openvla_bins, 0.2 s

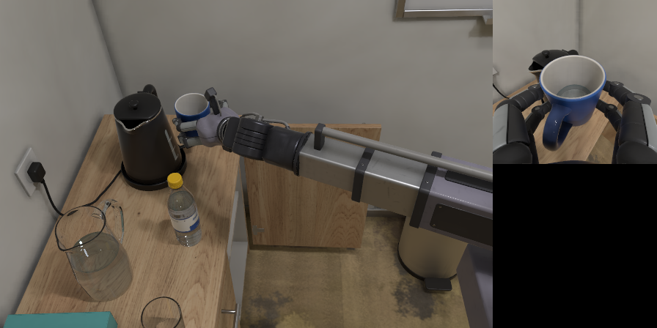R -114 -102 1115, -52 -22 82, 80 -47 38, 71, tips 18 -45 146, 18 41 146, -18 39 146, -18 -43 146. Camera 1693, -7 -69 -72

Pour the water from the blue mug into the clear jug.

127 117 116 128 128 128 113 128 128 128 128 128 128 128 128 128 128 128 128
